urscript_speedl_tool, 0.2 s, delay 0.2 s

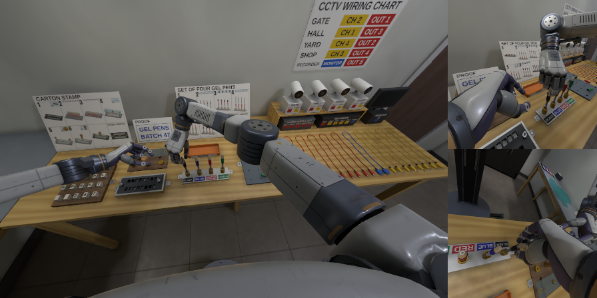R -177 517 397, 0 100 0, -47 0 -88, 14, tips 16 32 125, 23 62 126, 7 61 125, -10 41 66, -21 39 59. L -305 481 372, 72 68 12, -13 30 -94, 10, tips 15 -29 124, 15 -64 125, 7 -44 74, -10 -40 66, -21 -39 60. Base. Head -7 49. Camera 656, 0 75 66, 100 0 0

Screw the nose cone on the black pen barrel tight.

speedl(in_tool([0.000, 0.000, 0.000, 0.00, 0.00, 0.00]), a=5) # right
rq_move(255) # right
set_thumb([0.002, 0.008, 0.000]) # right
set_index([0.000, -0.004, 0.001]) # right
set_middle([0.000, 0.012, 0.001]) # right
set_ring([0.000, 0.000, 0.000]) # right
set_little([0.000, 0.000, 0.000]) # right
speedl(in_tool([0.000, 0.000, 0.000, 0.00, 0.00, 0.00]), a=5) # left
rq_move(228) # left
set_thumb([0.000, 0.000, 0.000]) # left
set_index([0.000, 0.000, 0.000]) # left
set_middle([0.000, 0.000, 0.000]) # left
set_ring([0.000, 0.000, 0.000]) # left
set_little([0.000, 0.000, 0.000]) # left
set_base([0.000, 0.000, 0.00])
set_head([0.00, 0.00])
